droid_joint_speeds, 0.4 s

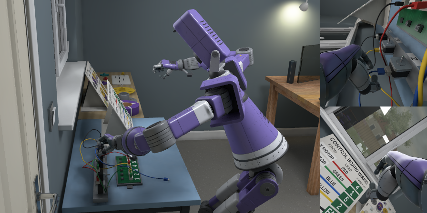R joints 90 115 -70 123 20 3 54, 468 -424 335, 71 -7 -70, 65 44 62, 14, tips 17 27 106, 17 67 108, 7 43 74, -10 40 66. L joints 100 58 -104 107 -23 -26 45, 602 175 104, 81 17 -57, -31 93 -17, 10, tips 18 -29 107, 18 -64 108, 7 -43 74, -10 -40 66. Torso joints 402. Base. Camera 0 1576 843, 20 -92 -32, -97 -22 3

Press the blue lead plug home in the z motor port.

[0.00, 0.00, 0.00, 0.00, 0.00, 0.00, 0.00, 0.85, 0.000, 0.000, 0.000, 0.000, 0.000, 0.000, 0.000, 0.000, 0.000, 0.000, 0.000, 0.000, -0.01, 0.00, 0.00, 0.01, -0.01, -0.01, 0.00, 0.99, 0.000, -0.007, 0.000, 0.003, 0.015, 0.000, 0.000, 0.000, 0.000, 0.000, 0.000, 0.000, 0.000, 0.000, 0.000, 0.000]
